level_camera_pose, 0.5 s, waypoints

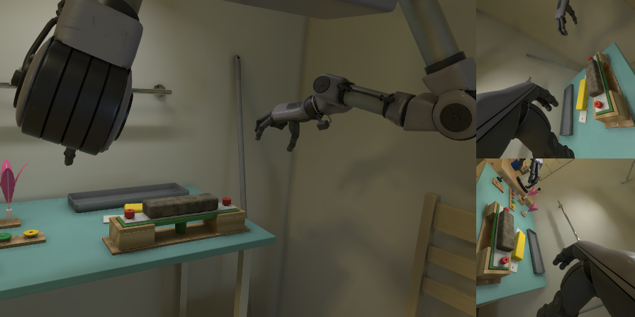R 115 169 1105, -21 85 49, -94 -31 14, 79, tips 15 0 124, 25 93 126, 5 94 125, -11 40 66, -27 38 59. L -316 178 837, -29 86 42, -45 26 -86, 78, tips 15 0 124, 25 -93 126, 5 -94 125, -11 -40 66, -27 -38 59. Base. Camera 431, 1 20 98, 100 -7 0
R529542526479585549406469514079t500500500i500500500m500500500r500500500l500500500 L421544459471586542455526414078t500500500i500500500m500500500r500500500l500500500 B500500500

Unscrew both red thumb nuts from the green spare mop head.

R517552523482591538404475516040t500521500i498480500m500479500r500499500 L429554469485592537431517429039t500480500i498520500m500521500
